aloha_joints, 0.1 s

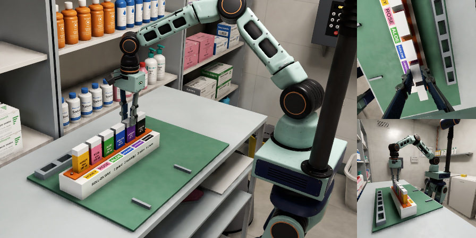R joints 9 46 36 81 -29 62 -56, 587 139 162, 1 0 -100, 100 -1 1, 24. Torso joints 435. Base. Camera -247 1242 847, 44 -78 -44, -85 -52 6
[0.155, 0.808, 0.637, 1.421, -0.509, 1.075, -0.984, 0.17, 0.435, 0.000, 0.000, 0.000]

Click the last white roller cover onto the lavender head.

[0.156, 0.809, 0.634, 1.429, -0.508, 1.071, -0.984, 0.30, 0.434, 0.000, 0.000, 0.000]
